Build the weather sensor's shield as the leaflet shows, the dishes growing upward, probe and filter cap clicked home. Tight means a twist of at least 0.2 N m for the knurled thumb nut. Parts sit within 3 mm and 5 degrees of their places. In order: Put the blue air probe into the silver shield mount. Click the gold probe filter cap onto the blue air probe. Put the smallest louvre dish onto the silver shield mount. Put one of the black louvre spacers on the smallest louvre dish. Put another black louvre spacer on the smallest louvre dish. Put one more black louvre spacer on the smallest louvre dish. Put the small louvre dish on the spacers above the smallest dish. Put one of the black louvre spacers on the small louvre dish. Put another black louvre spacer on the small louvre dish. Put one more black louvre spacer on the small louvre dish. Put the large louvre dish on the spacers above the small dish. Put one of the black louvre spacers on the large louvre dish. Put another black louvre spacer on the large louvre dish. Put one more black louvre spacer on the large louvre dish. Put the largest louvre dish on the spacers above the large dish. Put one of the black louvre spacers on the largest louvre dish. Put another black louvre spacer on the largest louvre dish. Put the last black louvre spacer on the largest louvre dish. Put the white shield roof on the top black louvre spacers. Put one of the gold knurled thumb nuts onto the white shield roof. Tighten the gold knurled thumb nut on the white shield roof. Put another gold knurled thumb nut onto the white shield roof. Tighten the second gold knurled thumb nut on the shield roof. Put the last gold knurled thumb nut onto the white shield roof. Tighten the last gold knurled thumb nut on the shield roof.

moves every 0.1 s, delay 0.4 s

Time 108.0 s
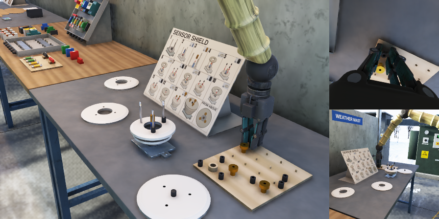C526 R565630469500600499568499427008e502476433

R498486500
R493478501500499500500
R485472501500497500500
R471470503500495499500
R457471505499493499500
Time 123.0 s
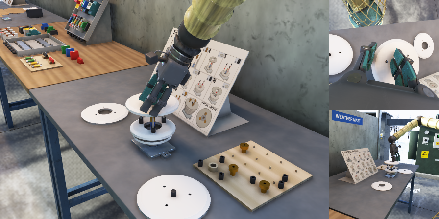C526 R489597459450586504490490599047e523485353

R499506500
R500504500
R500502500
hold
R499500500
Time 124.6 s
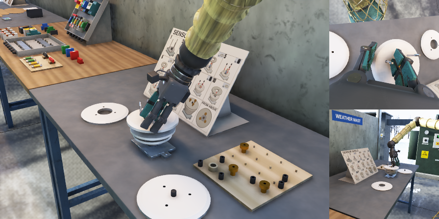C526 R489610459448585502490491599047e524489361

R499500500
hold
hold
R499500500500500500510
R499500500500500500506
hold
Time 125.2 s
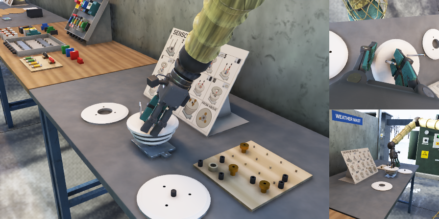C526 R489611459448586503490491599047e524489361

hold
R500497500
R500492500
R499482500
R499471500
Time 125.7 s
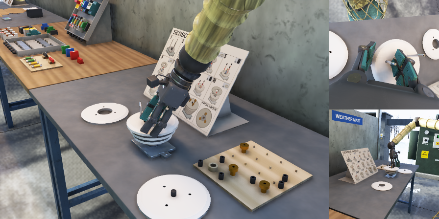C526 R489611459448586503490491599053e524490361

R500465500e497492482
R502466500499501499500e497494482
R509477499498504497471e497493485
R519491497497508494500e497492488
R531504494496513491500e497493491
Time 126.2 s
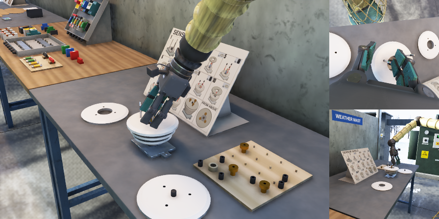C526 R489600459448586503490491599053e523486355

R540516491494517489500
R546523490493519487500
R550527489493521485500
R552528489493521484500e498487514
R552529489493521484500e499488522
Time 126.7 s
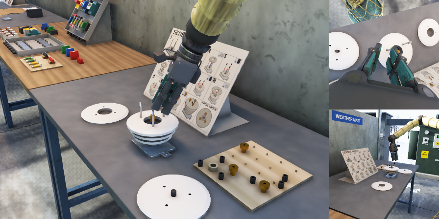C526 R502597456461592506508497600024e522483349

R548530489493520485500e500489529
R542530491494518487500e500491533
R532528493495513490500e500495532
R520524495497508493500e501501525
R510517498498504495500e501503517
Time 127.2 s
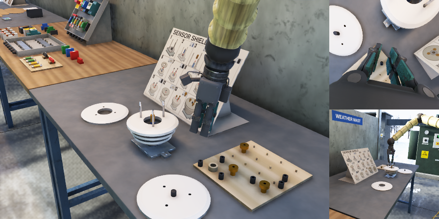C526 R529613450489599504545502589024e521477357

R503510499e501503510
R500505500500501499500e500501505
hold
hold
hold
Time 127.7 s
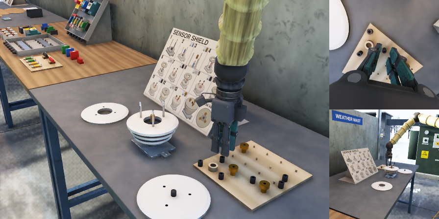C526 R540624448500600499557501582024e521478368

hold
R499504500
R499508500
R499511500
R499512500
R500509500
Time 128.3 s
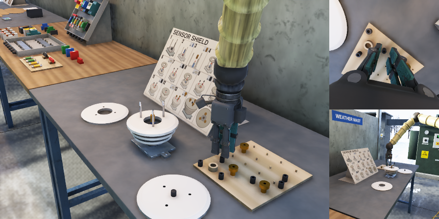C526 R540624448500600500558500582024e521478369

R500504500
hold
R499500500
R499500501500500500476
hold
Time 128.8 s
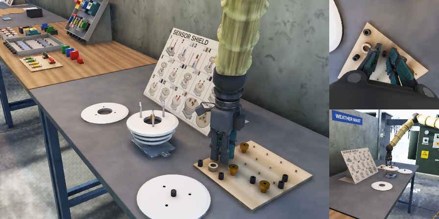C526 R540630448500600499558500582024e522480372

hold
hold
hold
hold
hold
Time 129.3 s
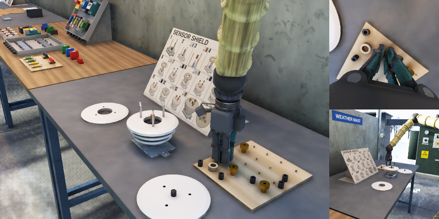C526 R540630448500600499558500582008e522480373

hold
R499493500
R498487500
R494478502e497488490
R488472505e496485491
